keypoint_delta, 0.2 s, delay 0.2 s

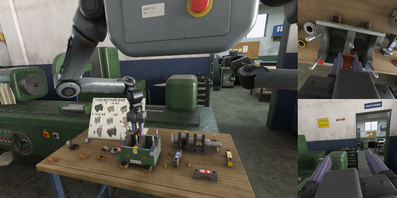R 432 31 889, 15 -21 97, 98 -11 -18, 94. L -79 408 762, 2 100 -1, 96 -2 -29, 26. Base. Camera 1370, -1 28 96, 100 5 0

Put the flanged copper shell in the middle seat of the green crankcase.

R500500500 L495525504488498505539499489 B500500500
